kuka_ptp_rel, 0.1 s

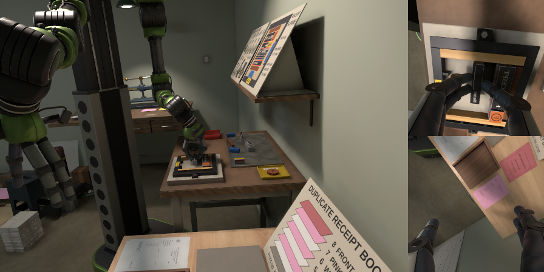R joints 42 64 23 -28 -116 -47, 530 -683 272, 0 0 -100, 100 0 0, 126, tips 0 -75 146, 12 74 147, -12 74 147. L joints -41 -3 94 -35 -80 -106, 404 8 56, -5 -3 -100, 87 50 -6, 13, tips 0 16 145, 12 -14 146, -12 -14 146. Torso joints 747. Base. Camera 1013 -891 473, -50 82 -29, 86 50 -7

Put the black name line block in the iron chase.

R: PTP_REL {A1 0.00, A2 0.04, A3 -0.08, A4 0.01, A5 0.04, A6 0.02}
L: PTP_REL {A1 -0.01, A2 0.02, A3 -0.16, A4 -0.02, A5 0.11, A6 0.09}
L: GRIP(0.0)
L: SET_thumb({thumb_x 0.0, thumb_y 1.2, thumb_z 1.3})
